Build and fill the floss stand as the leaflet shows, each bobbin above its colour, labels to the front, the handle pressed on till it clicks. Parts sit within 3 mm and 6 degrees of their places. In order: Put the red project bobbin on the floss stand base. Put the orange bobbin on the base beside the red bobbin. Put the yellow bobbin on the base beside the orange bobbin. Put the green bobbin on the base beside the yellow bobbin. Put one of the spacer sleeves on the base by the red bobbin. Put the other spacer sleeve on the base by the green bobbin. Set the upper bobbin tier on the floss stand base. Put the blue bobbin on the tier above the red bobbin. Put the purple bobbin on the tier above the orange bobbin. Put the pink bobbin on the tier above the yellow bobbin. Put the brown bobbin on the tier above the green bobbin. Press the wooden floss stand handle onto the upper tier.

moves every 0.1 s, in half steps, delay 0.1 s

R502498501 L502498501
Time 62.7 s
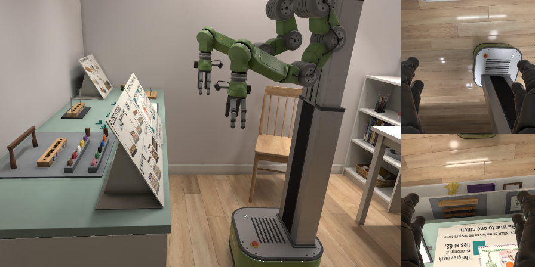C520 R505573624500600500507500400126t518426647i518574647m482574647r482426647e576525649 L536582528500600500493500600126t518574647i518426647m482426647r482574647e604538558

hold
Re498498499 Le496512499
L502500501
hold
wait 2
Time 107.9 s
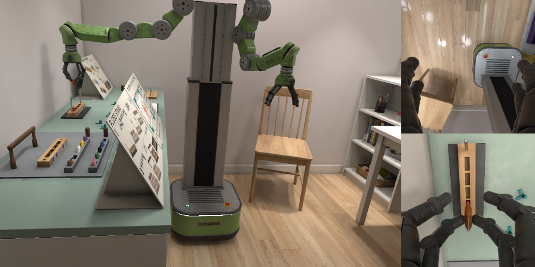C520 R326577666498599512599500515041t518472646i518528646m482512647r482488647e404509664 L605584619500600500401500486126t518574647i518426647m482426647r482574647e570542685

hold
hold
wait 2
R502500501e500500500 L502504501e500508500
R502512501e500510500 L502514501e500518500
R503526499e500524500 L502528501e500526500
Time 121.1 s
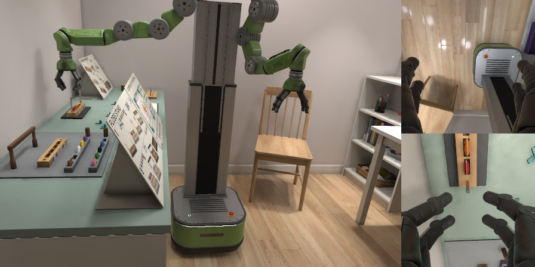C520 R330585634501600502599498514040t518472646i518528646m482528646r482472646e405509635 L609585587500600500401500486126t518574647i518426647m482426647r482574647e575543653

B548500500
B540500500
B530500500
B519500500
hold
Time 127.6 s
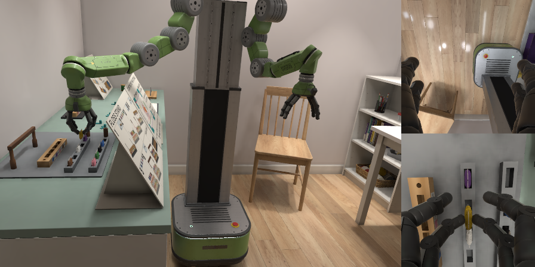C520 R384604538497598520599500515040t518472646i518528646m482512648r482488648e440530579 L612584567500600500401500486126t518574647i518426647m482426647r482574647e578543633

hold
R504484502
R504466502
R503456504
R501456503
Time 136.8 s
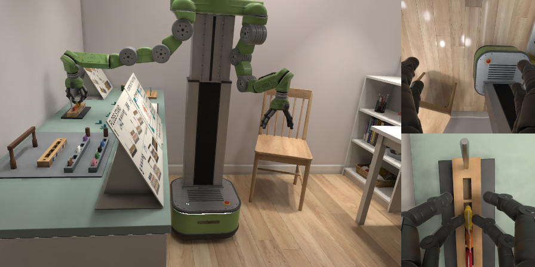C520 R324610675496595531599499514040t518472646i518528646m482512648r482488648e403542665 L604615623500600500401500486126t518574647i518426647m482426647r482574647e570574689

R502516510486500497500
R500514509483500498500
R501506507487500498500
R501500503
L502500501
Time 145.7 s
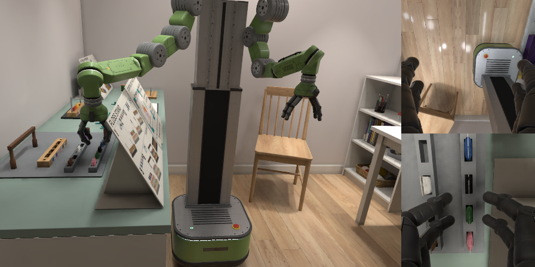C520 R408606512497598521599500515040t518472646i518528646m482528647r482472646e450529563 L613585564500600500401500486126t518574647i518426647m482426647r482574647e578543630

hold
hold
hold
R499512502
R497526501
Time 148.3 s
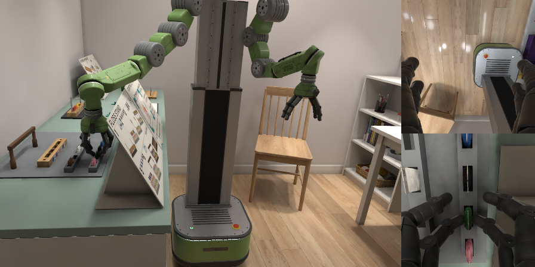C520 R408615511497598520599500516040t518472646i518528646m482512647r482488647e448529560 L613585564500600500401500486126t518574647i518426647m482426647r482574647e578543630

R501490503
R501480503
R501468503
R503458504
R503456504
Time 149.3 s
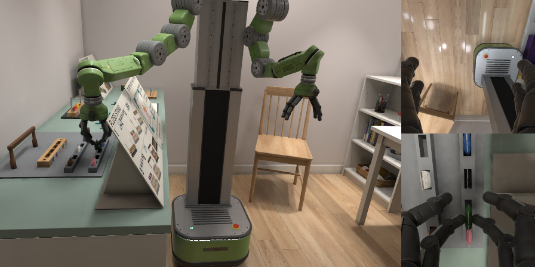C520 R408604511497598520599500516040t518472646i518528646m482512648r482488648e450528563 L613585564500600500401500486126t518574647i518426647m482426647r482574647e578543630

R493488514
R484480528
R473474542
R464472556503502499500
R456468568
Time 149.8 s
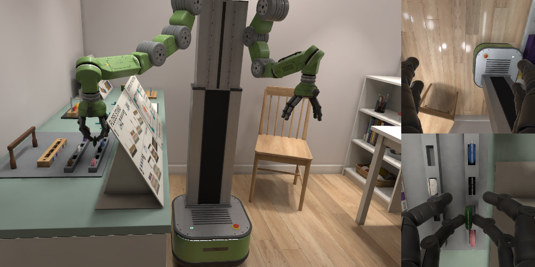C520 R403600517497598520599500516040t518472646i518528646m482512648r482488648e449529569 L613585564500600500401500486126t518574647i518426647m482426647r482574647e578543630

R449468577504500500500
R445468582
R442468583504500502500
R440466586505500503500
R440466586
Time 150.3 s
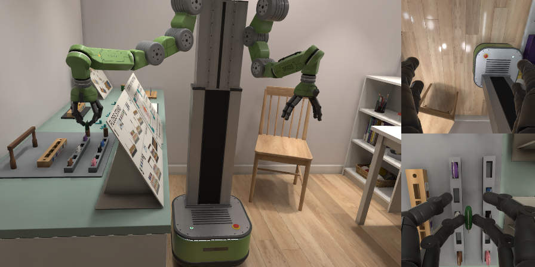C520 R388592538496597522599500515040t518472646i518528646m482512648r482488648e445528579 L613585564500600500401500486126t518574647i518426647m482426647r482574647e578543629

R443468586504500500500
R442470587504500500500
R440470586504500500500
R440470586504500500500
R440470586504500502500
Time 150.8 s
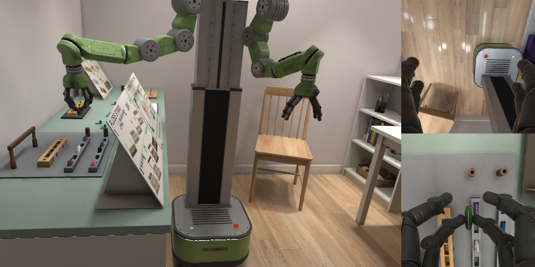C520 R372584561497597525599500515040t518472646i518528646m482512648r482488648e438525587 L613585564500600500401500486126t518574647i518426647m482426647r482574647e578543629

R442470587504500502500
R442470587504500502500
R441470585504500502500
R442472587504500502500
R442472587504500502500
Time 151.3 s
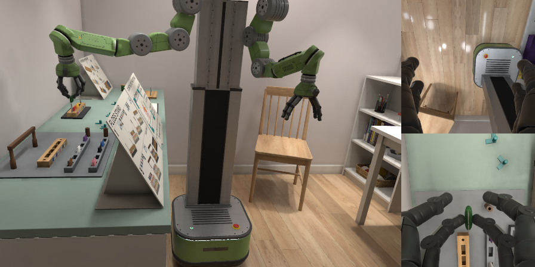C520 R355577584496596528599500515040t518472646i518528646m482512648r482488648e429519595 L613585564500600500401500486126t518574647i518426647m482426647r482574647e578543629

R443474586504500502500
R444474584504500502500
R447478577504500502500
R454482567
R463486558504500502500
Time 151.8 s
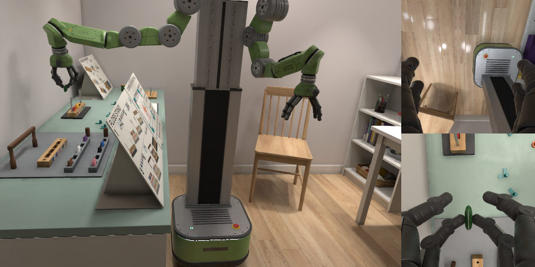C520 R340571605496595531599499515040t518472646i518528646m482512648r482488648e417512602 L613585564500600500401500486126t518574647i518426647m482426647r482574647e578543629

R470490548
R479494534
R487498522
R495500511
hold
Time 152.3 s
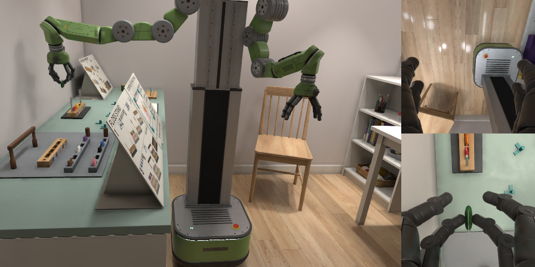C520 R333570615496595532599499515040t518472646i518528646m482512648r482488648e412509605 L613585564500600500401500486126t518574647i518426647m482426647r482574647e578543629

R502498501
hold
hold
B495500500
B485500500
B473500500
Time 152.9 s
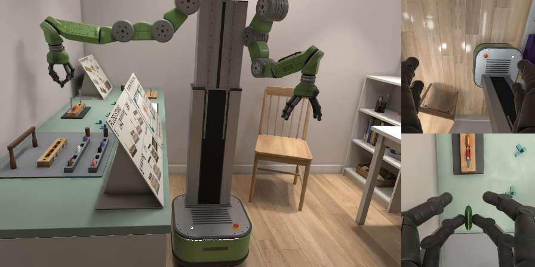C520 R333570617495594533599500515040t518472646i518528646m482512648r482488648e412509608 L612585565500600500401500486126t518574647i518426647m482426647r482574647e578543632

B463500500
B454500500
B447500500
B442500500
B440500500
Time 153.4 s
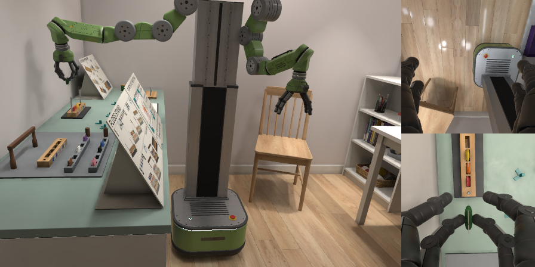C520 R329570643495595532599500515040t518472646i518528646m482512648r482488648e409509633 L609584592500600500401500486126t518574647i518426647m482426647r482574647e574543657

B439500500
B440500500
B442499500
B447499500
B454500500
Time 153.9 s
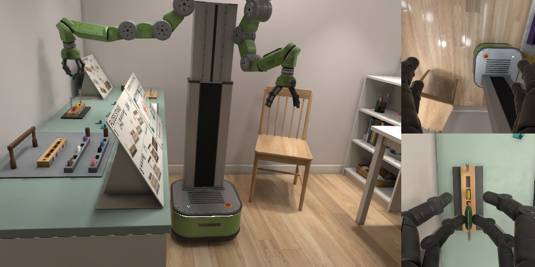C520 R325570671495595532599500515040t518472646i518528646m482512648r482488648e405509658 L605585620500600500401500486126t518574647i518426647m482426647r482574647e571543682

B464500500
B474500500
B484500500
hold
hold
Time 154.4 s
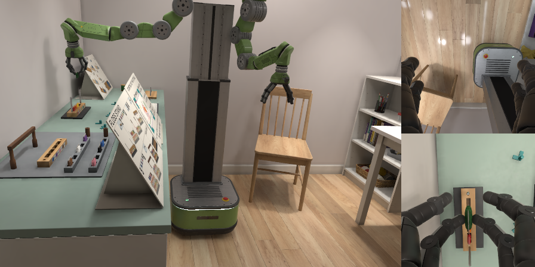C520 R323570687495595532599500515040t518472646i518528646m482512648r482488648e402509676 L603584635500600500401500486126t518574647i518426647m482426647r482574647e569543700

hold
hold
hold
hold
R502500505
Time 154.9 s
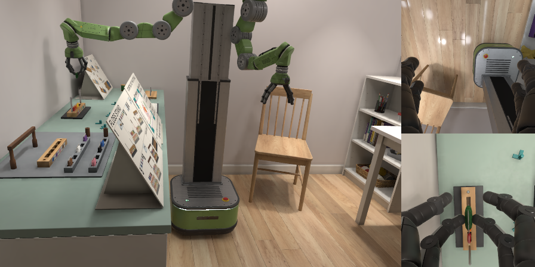C520 R323570686495595532599500515040t518472646i518528646m482512648r482488648e402509676 L603585634500600500401500486126t518574647i518426647m482426647r482574647e568543700

R502506501e498508499 L502508501e500508500
R503518499e498520499 L503522499e500522500
R504534497e500534500 L503536499e500536500
R503544499e500542500 L503546499e499542502
R502552501e498548499 L502554501e499548502
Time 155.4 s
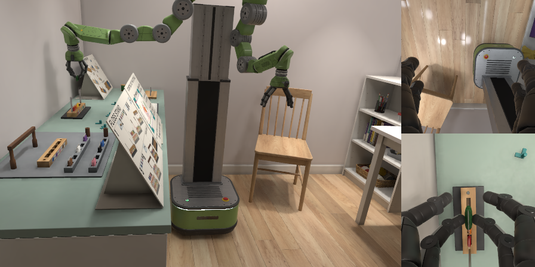C520 R323577686495595532599500515040t518472646i518528646m482512648r482488648e402516676 L603592634500600500401500486126t518574647i518426647m482426647r482574647e568550700

R501550503e498548499 L501552503e499548502
R504546502e500546500 L501548503e499546502
R502540501e500542500 L502544501e499544502
R502540501e498542499 L502542501e500542500
R502540501e498542499 L502540501e500542500
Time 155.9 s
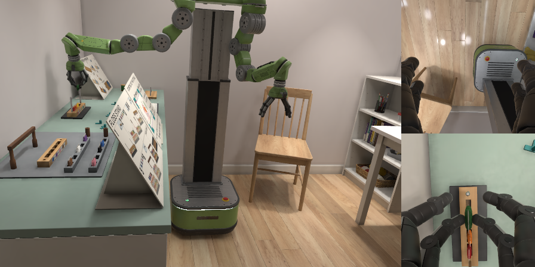C520 R323589686495595532599500515040t518472646i518528646m482512648r482488648e402526676 L603604634500600500401500486126t518574647i518426647m482426647r482574647e568560700

R502542501e500542500 L502544501e500544500
R502542501e500542500 L502544501e500544500
R504540502e500544500 L502542501e500542500
R504536502e500542500 L502540501e500540500
R502538501e498540499 L502540501e500540500
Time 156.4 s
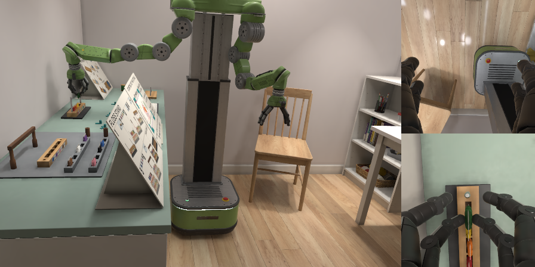C520 R323601686495595532599500515040t518472646i518528646m482512648r482488648e402540676 L603616634500600500401500486126t518574647i518426647m482426647r482574647e568574700

R502534501e498538499 L502534501e500538500
R502522501e498530499 L502524501e501530498
hold
hold
hold
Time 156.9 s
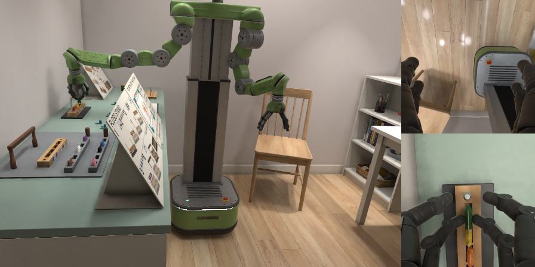C520 R323606686495595532599500515040t518472646i518528646m482512648r482488648e402546676 L603621634500600500401500486126t518574647i518426647m482426647r482574647e568580700

hold
hold
R503506499501498503500
R504510497500498504500
R504510497500498504500
R503504499
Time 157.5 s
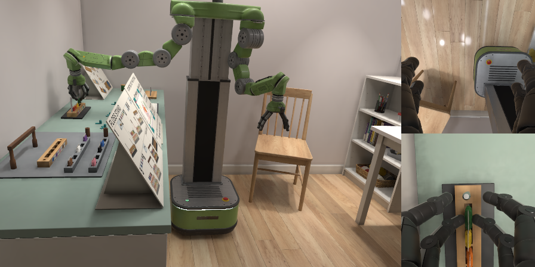C520 R323608685493594532599502516040t518472646i518528646m482512648r482488648e404548676 L603621634500600500401500486126t518574647i518426647m482426647r482574647e568580700

R503506499
R502504496
hold
hold
hold
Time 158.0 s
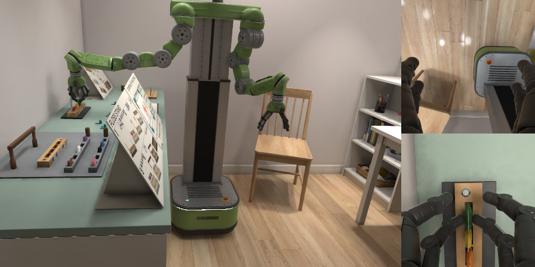C520 R323609685492594532599502516040t518472646i518528646m482512648r482488648e404549675 L603621634500600500401500486126t518574647i518426647m482426647r482574647e568580700

R502500501
R501504503
R502508505494500499500
R501512507489500499500
R500514509485500499500
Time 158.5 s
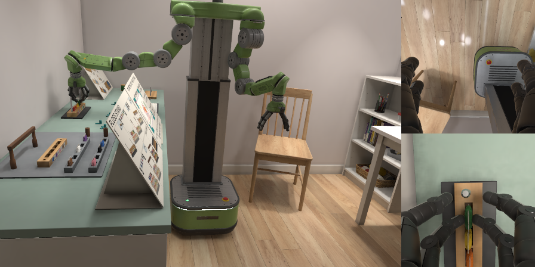C520 R323611685493595530599502516040t518472646i518528646m482512648r482488648e404549677 L603621634500600500401500486126t518574647i518426647m482426647r482574647e568580700

R499512511483500498500
R501508507487500498500
R503502504
hold
hold
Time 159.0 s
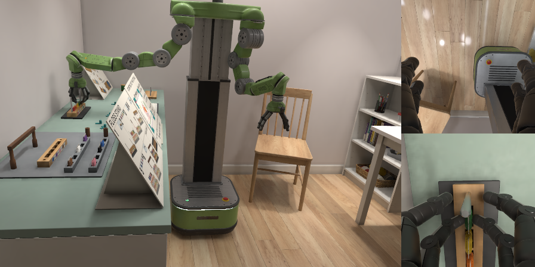C520 R323613686494598520599503516040t518472646i518528646m482512648r482488648e403549680 L603621635500600500401500486126t518574647i518426647m482426647r482574647e568580700

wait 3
R503502499
hold
hold
Rm500490496r500510496
Rm500496499r500504499
